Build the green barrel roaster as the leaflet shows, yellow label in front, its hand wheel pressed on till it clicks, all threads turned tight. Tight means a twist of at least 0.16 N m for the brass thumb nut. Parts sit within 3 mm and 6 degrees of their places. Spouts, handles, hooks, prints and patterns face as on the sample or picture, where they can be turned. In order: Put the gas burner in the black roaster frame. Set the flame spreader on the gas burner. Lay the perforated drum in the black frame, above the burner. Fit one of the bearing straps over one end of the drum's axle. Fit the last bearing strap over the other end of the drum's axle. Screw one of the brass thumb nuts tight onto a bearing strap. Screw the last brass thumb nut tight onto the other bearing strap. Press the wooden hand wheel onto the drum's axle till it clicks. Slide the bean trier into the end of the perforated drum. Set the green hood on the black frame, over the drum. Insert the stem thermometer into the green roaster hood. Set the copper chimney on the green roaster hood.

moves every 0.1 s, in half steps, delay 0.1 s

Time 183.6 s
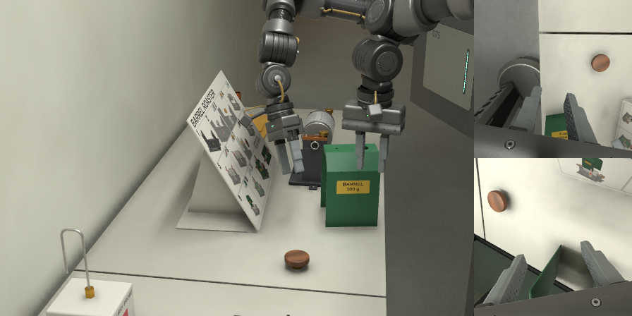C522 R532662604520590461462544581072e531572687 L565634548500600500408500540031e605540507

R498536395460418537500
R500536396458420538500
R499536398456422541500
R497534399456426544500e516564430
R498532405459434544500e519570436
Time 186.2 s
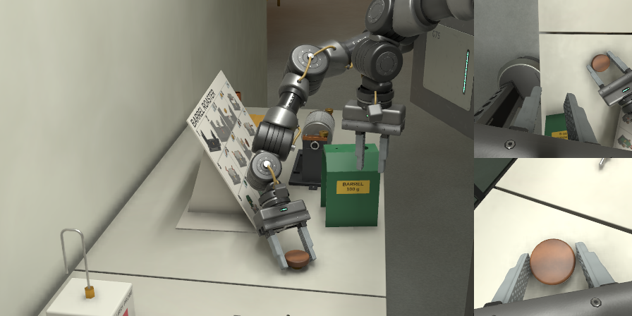C522 R532691554531571436410500456052e542610648 L565634548500600500408500540031e605540507

R500500500500500500490
R500498500500500500490
R500498500500500500490
R500500500
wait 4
R495474503e491488508
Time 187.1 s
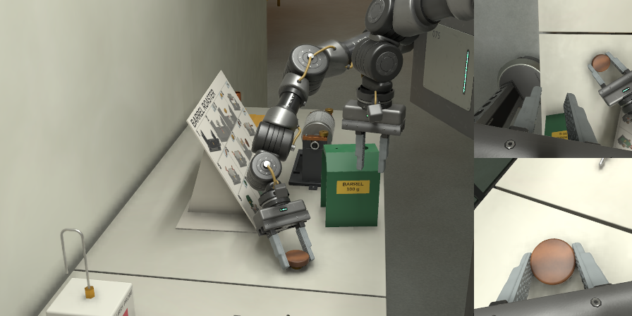C522 R531691554531571436410500456051e542610648 L565634548500600500408500540031e605540507

R485448509
R472420518
R465400523
R461396525
R465408523
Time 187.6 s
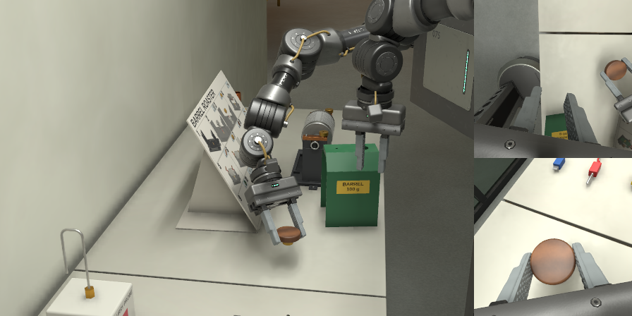C522 R526674557530571436410499456051e538599654 L565634548500600500408500540031e605540507

R473426517
R480448512
R491476505
hold
R500500500
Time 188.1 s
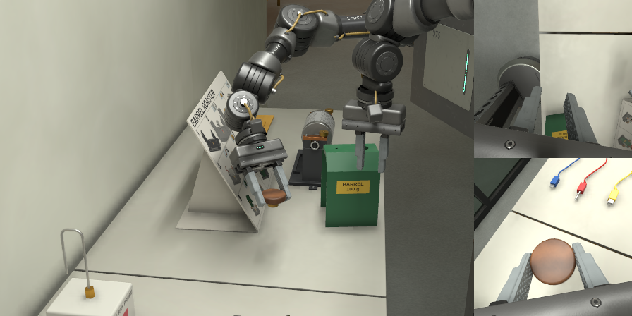C522 R519657561531571436410500456051e536588658 L565634548500600500408500540031e605540507

hold
B499500499
B491500489
B477501471
R505496507 L505496507 B465501458
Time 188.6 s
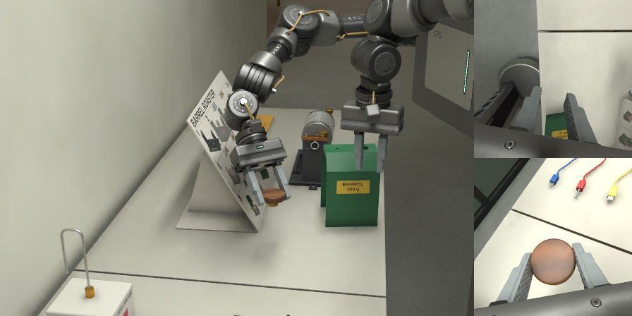C522 R519658567529571436408501460051e542588665 L565635552500600500410500544031e604540510

R510490513 B462501457
R511490509 B470501466
R501498498 B484500482
R490508487 L489508488
R484514484
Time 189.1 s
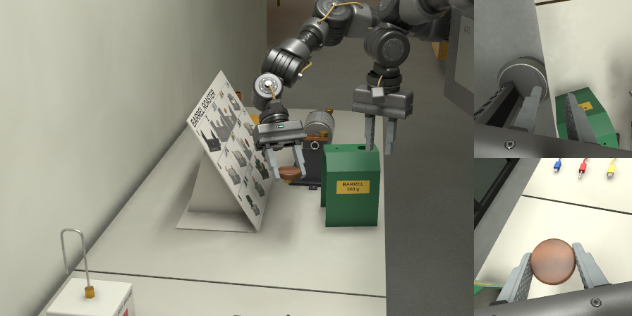C522 R529656586521570432405499470051e558587679 L573633567499600499415500553031e604540519

hold
hold
hold
hold
hold
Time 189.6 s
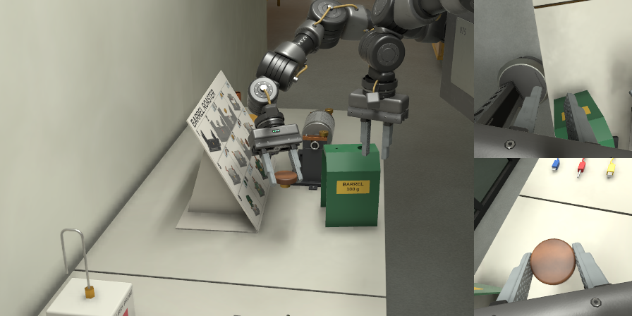C522 R528657585521571432405499470051e557587678 L571634566500600500415500553031e604540518

hold
hold
R505482519502510491500
R514462545505522478500
R524458582509540461500
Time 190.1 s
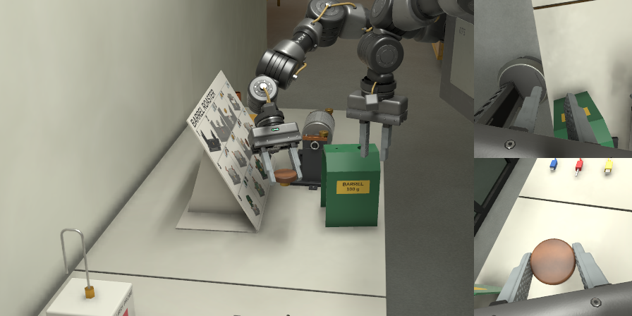C522 R527654589521570432403508478051e556585685 L570635565500600500415500553031e604540518

R529472607514556445500
R530478621516564436500
R530484623516564433500
R533484623517564432500
R536484623517564432500
